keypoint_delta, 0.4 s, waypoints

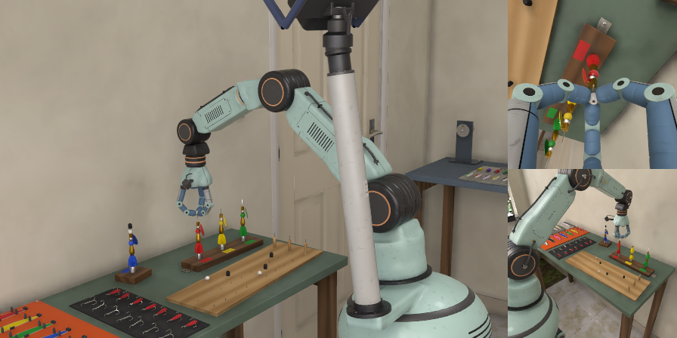R -176 526 1766, 0 100 -1, -74 1 67, 8, tips 0 -11 132, 11 6 132, -10 6 132. Base. Camera 679, -1 22 98, 100 2 0

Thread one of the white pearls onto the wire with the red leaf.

R500517499495501506506500495t500502498i496498498m503499498 B500500500
